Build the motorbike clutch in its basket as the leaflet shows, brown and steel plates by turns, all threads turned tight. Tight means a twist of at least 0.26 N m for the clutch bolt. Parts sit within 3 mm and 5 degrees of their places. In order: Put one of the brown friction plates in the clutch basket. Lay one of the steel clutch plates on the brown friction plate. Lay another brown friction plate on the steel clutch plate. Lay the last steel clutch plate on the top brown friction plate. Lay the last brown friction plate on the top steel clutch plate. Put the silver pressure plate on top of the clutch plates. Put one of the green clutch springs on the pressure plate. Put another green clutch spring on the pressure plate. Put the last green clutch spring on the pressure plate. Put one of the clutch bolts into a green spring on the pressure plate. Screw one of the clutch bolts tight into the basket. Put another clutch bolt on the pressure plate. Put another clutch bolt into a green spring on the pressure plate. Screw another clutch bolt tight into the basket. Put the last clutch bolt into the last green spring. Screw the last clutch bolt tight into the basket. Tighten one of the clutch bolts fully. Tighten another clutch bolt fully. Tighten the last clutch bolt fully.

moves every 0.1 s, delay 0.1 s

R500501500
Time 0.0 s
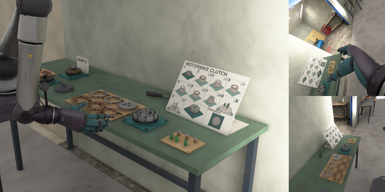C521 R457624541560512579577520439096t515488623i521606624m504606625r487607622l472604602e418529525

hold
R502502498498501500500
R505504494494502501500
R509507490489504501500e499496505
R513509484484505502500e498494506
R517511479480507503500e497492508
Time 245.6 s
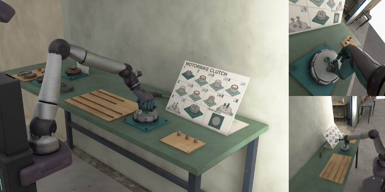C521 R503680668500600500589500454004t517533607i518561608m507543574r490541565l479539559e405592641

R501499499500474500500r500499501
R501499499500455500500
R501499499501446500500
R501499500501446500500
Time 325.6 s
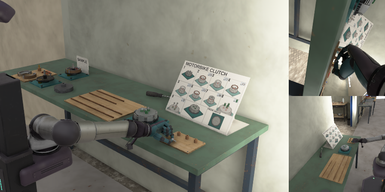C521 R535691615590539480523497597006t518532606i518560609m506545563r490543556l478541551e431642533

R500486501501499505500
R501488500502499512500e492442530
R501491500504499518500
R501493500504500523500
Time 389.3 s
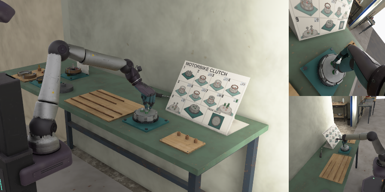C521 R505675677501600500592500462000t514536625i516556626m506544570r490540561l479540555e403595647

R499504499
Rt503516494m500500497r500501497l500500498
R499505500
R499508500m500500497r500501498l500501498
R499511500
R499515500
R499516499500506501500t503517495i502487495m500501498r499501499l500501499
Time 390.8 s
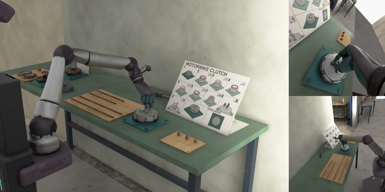C521 R505675676502600501564499424000t510537624i519554625m506545563r490543556l478541551e406604659

R493517499500518503500
R496513501
R499506503
R501503504t503508498i500495498
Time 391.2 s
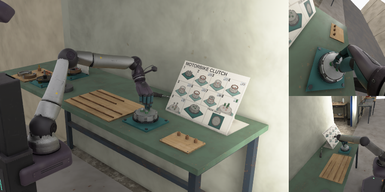C521 R505675675502600500544499410000t510538624i519552624m506545563r490543556l478541551e410609663

R501501504t500499500i501500500
R501498503500500501500t500496500i500501500
R500494502t501494500i500502499
R500489501500493500500i500501499
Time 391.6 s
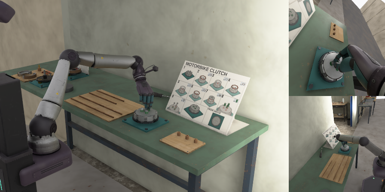C521 R505675676500600500543500410000t509538624i519556625m506545563r490543556l478541551e411610663

R500487500500480500500
R500488499500467500500t501498500m500499502r500499502l500499501
R500491499500460500500t503499501i498502501m500499506r500498504l500499503
R500493499500457500500t504500501i498503501r500496505
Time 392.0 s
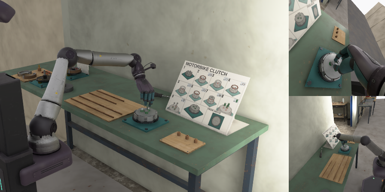C521 R505671677500600500557500418003t510533624i519556624m506545563r490543556l478541551e408605660

R500495499500457499500i497503501m500500506r500498506l501499506
R499496499500464499500t502501500i499502500m500500505r500500504l501500504
R499498499500477499500i499501500m500500505r500501503
Rr500500502l500500502
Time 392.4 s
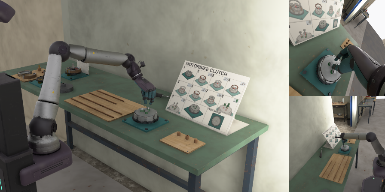C521 R505669677500600500588500453004t514533625i516560625m506544571r490540563l478540557e403596648

Rr500500502
Rm500500501r500500502
hold
Rl501500501
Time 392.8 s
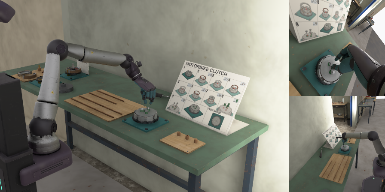C521 R505669677500600500592500461004t514533625i516560625m506544574r490541566l479540559e402594646

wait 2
R499501495500486500500
R498501491500472500500l500499500
R497501487501460500500
R496501487501456500500
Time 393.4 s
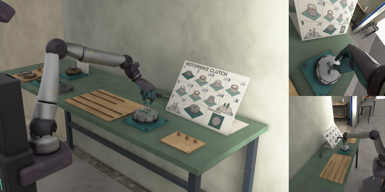C521 R505669675500600499598500478004t514533625i516560625m506544574r490541566l479539560e402592642

R496501487501455500500
R497500486500455500500
R497499486500455500500
R498499487500457499500
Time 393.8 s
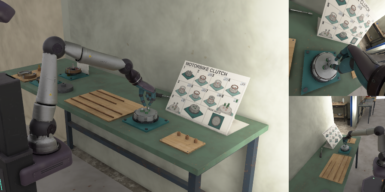C521 R504669671499600500596501527004t514533625i516560625m506544574r490541566l479539559e404587626

R498499490501468499500
hold
R499500498
hold
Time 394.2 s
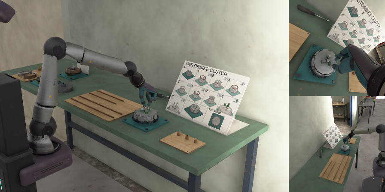C521 R503669668500600500582500557004t514533625i516560625m506544574r490541566l479539559e407585617

hold
hold
R500508500
R500514500
R500518500
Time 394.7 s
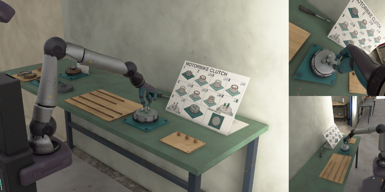C521 R503669668500600500581500558004t514533625i516560625m506544574r490541566l479539559e407585617

R499518499
R500515499
R500512499t500506500i500495500
hold
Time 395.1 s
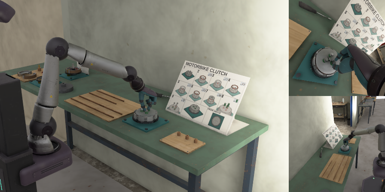C521 R503675668500600500581500558004t514533625i516560625m506544574r490541566l479539559e409586618

Rt501504500i501495500
R499504500t501504499i501497500
Rt501509497i501493497m500500499r500500499
Rt501515495i502488495m500500497r500500497l501500498
Rt502518494i503485494
Rm500500497r500500497l501500497
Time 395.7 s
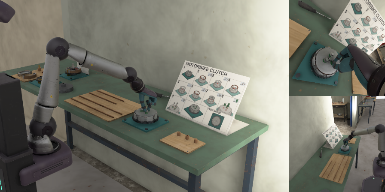C521 R503675668500600501582500558000t515535625i516557625m506544573r490541565l479539559e410586618

Ri502486495m500500497r500500497l501500497
Rm500500497
Rm500500497r500500497l500500498
Rm500500497r500500497l500500498
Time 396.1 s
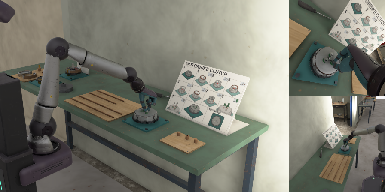C521 R504675668500600501582499558000t514536625i516556625m507544569r490540561l480539555e410586618

hold
R499505500m500500497r500501497l500501498
R499508500
R499511500m500500497
R498515500
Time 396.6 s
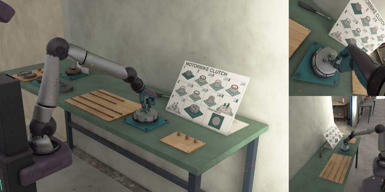C521 R504675668500600501582499558000t514536625i516556625m507544565r490541557l479540552e410586618

R498517500499505501500m500501498r499501499l500501499
R498517499499515501500
R498517498499524502500
R498517497499530502500r500502499l500501499
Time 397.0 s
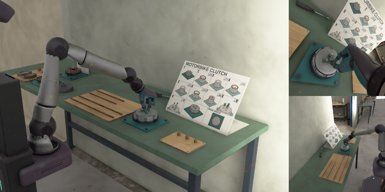C521 R504675668501600501584498553000t513536625i516555625m507545563r490542557l478541552e409586619

R498517496499532502500
R497517496498533502500
R497517495498533502500
R496517494498534502500e485514545
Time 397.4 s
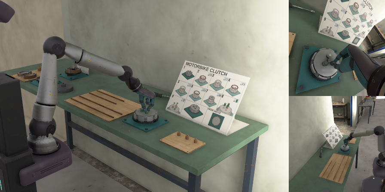C521 R504676668501600502597499523000t510537624i517553624m507545563r490543556l478542551e404587627

R496516494498529501500
hold
R496512497
R497506500
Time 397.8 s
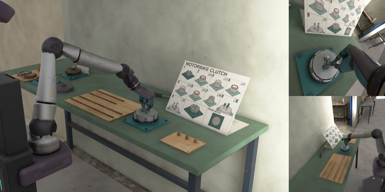C521 R504676668502600502600498492000t508539624i517552624m507545563r490543556l478542551e399590638

R497502501t508512496i501492497m500500501r500499501l500500501
R497500501t508505498i500498499m500500502r500498503
R497498501t507496501i499505501m500499506r500499505l501498505
R498493501t506492502i498507501m500499510r500498506l501498508
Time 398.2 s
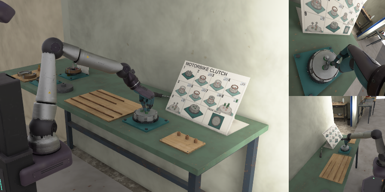C521 R504675668501600500599499489000t509541623i517554624m507545563r490542557l478542551e399591639

R499489501500493501500t506491502i498506501r500499504
R500487501500480501500t505493501r500500502
R500488499500468501500t501498500i500501500m499500502r500500502
R500491499500460500500t500501500r500500502
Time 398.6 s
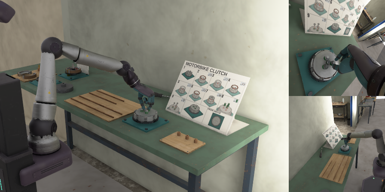C521 R503672668500600500600500496005t515532624i515561626m507544573r490541563l478539559e399589636

R500493499501458500500i500499500r500500502
R500494499501457499500r500500502
R501495499501464499500
R501496499501476499500r500499501
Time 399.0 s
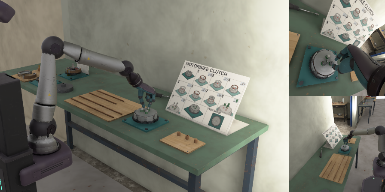C521 R503670668499600500592501540004t515533625i516561626m506544574r490541565l479540559e404586623

R500499500
hold
hold
hold
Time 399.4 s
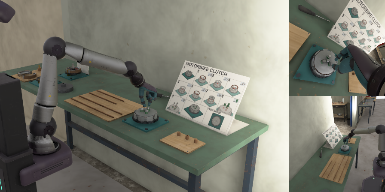C521 R503669668500600500582500558004t515533625i515561626m506544574r490540566l479540559e406586619

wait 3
R499502499
hold
hold
R500502500
hold
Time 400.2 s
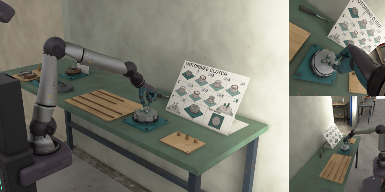C521 R503669668500600500582500558004t515533625i515561626m506544574r490540566l479540559e406586619

hold
hold
R499507499
R499513499
R499517499
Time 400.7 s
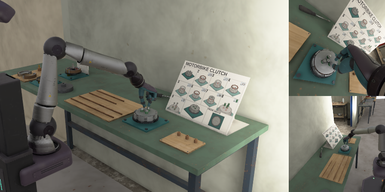C521 R503669668500600500582500558004t515533625i515561626m506544574r490540566l479540559e406586619

R500517500
R500514500
R500511499t500505500i501494500
R500508499
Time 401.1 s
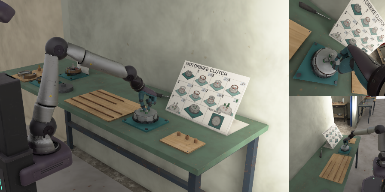C521 R503674669500600500582500558004t515533625i515561626m506544574r490540566l479540559e408586620

Rt499503500i500497500
Rt500505498i501494497
Rt501510496i502490496m501500497r500500497l500500498
Rt501511496i502489496
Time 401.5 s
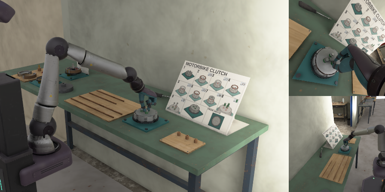C521 R503675669500600501582500558002t515534625i516558626m506544574r490540566l479540559e408586620

Rt501513496i502487496m500500497r500500497l501500497
Rt501514496i502486496m500500497r500500497
Rt501515495i502485495m500500497r500500497l501501498
Rt501516495m500500497r500500497l500500498
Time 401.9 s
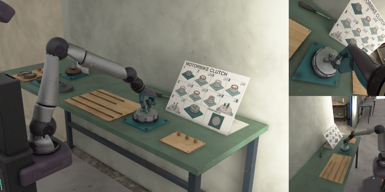C521 R503675669500600501582499558000t516535624i516557626m506544570r490540562l479540556e408586620

hold
R499506499m500500497r500501497l500500498
R499508499
R499512499
R499516499m500500497r500501498l500501498
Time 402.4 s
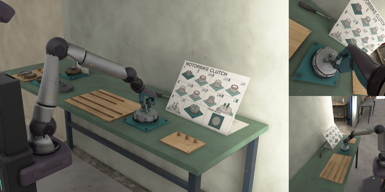C521 R503675669500600501582499558000t515535624i516557626m506544566r490541558l479540553e408586620

R499518499499505501500
R499518498499515501500
R499518497498524502500m500501499r499501499l500501499
R499518496499530502500
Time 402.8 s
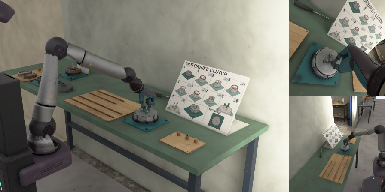C521 R503676669501600502586498551000t515535625i516554625m507544563r490541556l478541551e408586621

R498518495499532502500
R498518494499533502500
R497518494498533502500e482515548
R496518494498534502500e482518552
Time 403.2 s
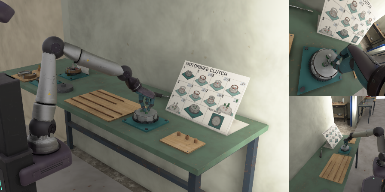C521 R504676668501600502598499519000t512535624i516554625m507545563r490542556l478542551e402588630

R496518494498529502500e485518545
hold
R496514496
R496507500498504502500
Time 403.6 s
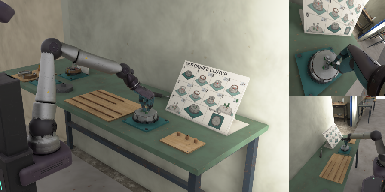C521 R504676668502600502600498491000t511535624i517553624m507545563r490542556l478542551e397592642

R497503501t503508498i501494498
R497502501t500499500i500499500
R498499500t500497500i500501499
R498494500499500501500t500496500i500502499
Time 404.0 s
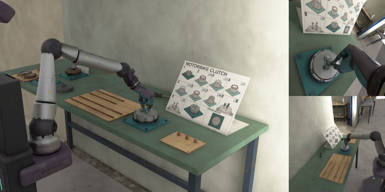C521 R503675668501600501599499488001t511535624i516555625m507545563r490542556l478542551e396593643

R498490499499493500500t500497500
R499487499500480500500
R500488499500467500500t501500500i500501500m500500502r500499502l500499501
R501491499500460500500t502501500i499503501m500498504r500499504l501498503
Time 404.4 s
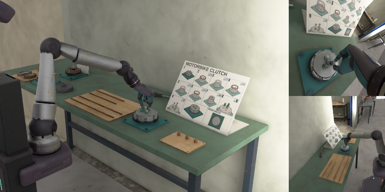C521 R503672669500600500600500500004t511531624i517556624m507545563r490542556l478542551e396591640

R500493499500457500500t503501500i499503501m500499508r501497505l501498506
R500494499500457500500m500500505r500499506l500500504
R500494500501463499500i500501500m500500503l500500502
R501496500501476499500t501501500m500500502r500501503l500500502
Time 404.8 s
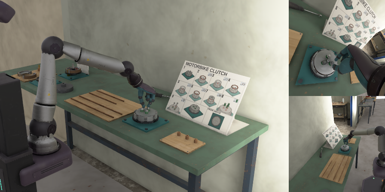C521 R503670668499600499589501545005t514532624i516559625m507544570r490540562l478540556e402586625

R500498500i500501500r500500502
Rm500500502r500500502
Rm499500502r500500502l500500501
Rm499500502
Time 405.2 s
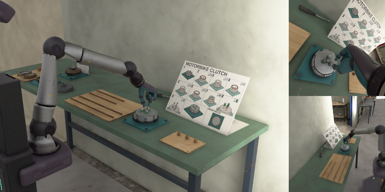C521 R503669669500600500581500558004t515533624i516560625m507544572r490540565l478540558e405586621

Rm500500502l501500501
hold
Rm500500501l501499501
hold
R499501500500497500500
R497502502500485500500
R494501505500470500500
R493501508500458500500
